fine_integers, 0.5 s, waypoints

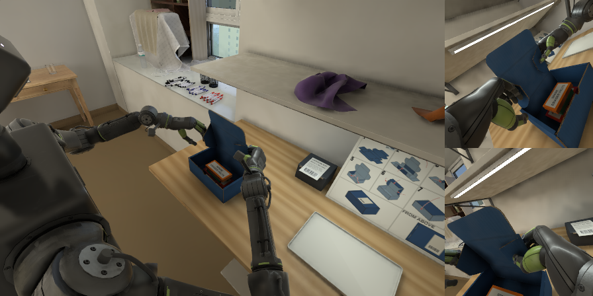R 576 -27 1029, 21 88 -43, 96 -10 27, 2, tips 15 41 122, 22 58 125, 4 58 124, -12 58 121, -27 59 109. L 528 170 1009, 38 -33 -86, -66 56 -51, 31, tips 15 -24 125, 21 -70 125, 4 -69 125, -13 -70 122, -28 -72 109. Base. Camera 102 -405 1518, 55 56 -61, 72 -70 1
57593,-2676,102942,-15665,-16619,-12570,224,1468,4061,12239,2159,5775,12507,428,5795,12365,-1198,5798,12143,-2719,5903,10891,52801,16960,100867,-11871,25766,-7042,3050,1504,-2395,12466,2112,-6966,12522,379,-6924,12521,-1252,-6961,12204,-2762,-7221,10928,0,0,0

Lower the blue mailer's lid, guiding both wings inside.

54872,-2474,100885,-13918,-18635,-15416,0,1648,5927,11441,1988,4180,11808,435,4703,11867,-1153,5303,11961,-2683,5851,10886,50919,16959,98856,-12597,25300,-6926,3058,1507,-2355,12456,2111,-6994,12503,376,-6967,12559,-1254,-6954,12207,-2755,-7205,10927,-65,33,-1
